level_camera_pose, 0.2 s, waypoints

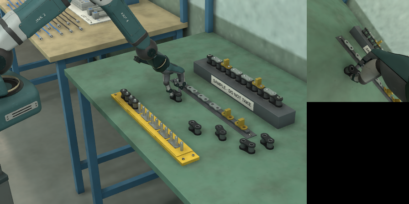R 39 917 1658, 6 100 -7, 82 -1 57, 11, tips 16 29 124, 16 66 125, 7 44 71. Base. Camera 950, -2 50 87, 100 5 0
R510729665506600493582499557011t500500500i500500500m500500500 B500500500

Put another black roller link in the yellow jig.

R510726665505600493582500557000t501508498i500494498m500500498 B500500499
